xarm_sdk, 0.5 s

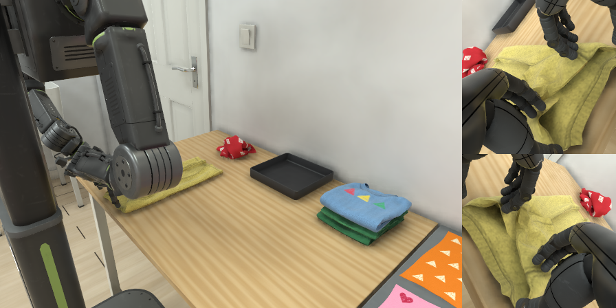R 119 -10 801, 8 4 -100, 90 43 9, 40, tips 12 13 104, 18 66 105, 3 66 106, -11 66 102, -24 67 92. L 121 99 802, 8 -4 -100, -89 46 -9, 40, tips 13 -13 105, 18 -66 105, 3 -66 105, -11 -66 102, -23 -67 92. Base. Camera -183 -818 1311, 60 68 -42, 75 -66 -1
right.set_servo_cartesian([118.6, -10.0, 801.0, 175.0, -0.1, 115.3])
right.set_gripper_position(420)
right.move_thumb(12.0, 13.4, 104.4)
right.move_index(17.7, 65.6, 105.2)
right.move_middle(3.2, 66.0, 105.6)
right.move_ring(-10.9, 66.0, 102.3)
right.move_little(-23.6, 67.1, 91.8)
left.set_servo_cartesian([120.9, 98.7, 801.6, -175.0, 0.0, -117.3])
left.set_gripper_position(425)
left.move_thumb(12.6, -13.0, 104.7)
left.move_index(17.9, -65.8, 105.4)
left.move_middle(3.0, -66.0, 105.3)
left.move_ring(-10.9, -66.2, 102.4)
left.move_little(-23.4, -67.3, 91.7)
base.move(0.0, 0.0, 0.0)

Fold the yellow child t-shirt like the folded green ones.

right.set_servo_cartesian([121.0, -10.7, 778.1, 175.0, -0.1, 115.3])
right.set_gripper_position(422)
right.move_thumb(12.2, 13.8, 104.4)
right.move_index(17.7, 65.4, 105.3)
right.move_middle(3.3, 64.6, 105.6)
right.move_ring(-10.9, 65.0, 102.3)
right.move_little(-23.5, 66.2, 91.8)
left.set_servo_cartesian([124.8, 99.2, 778.0, -175.0, 0.0, -117.3])
left.set_gripper_position(424)
left.move_thumb(12.2, -13.7, 104.7)
left.move_index(17.9, -64.9, 105.4)
left.move_middle(3.0, -64.5, 105.3)
left.move_ring(-10.9, -65.2, 102.5)
left.move_little(-23.3, -67.1, 91.7)
base.move(-0.1, 0.0, 0.0)
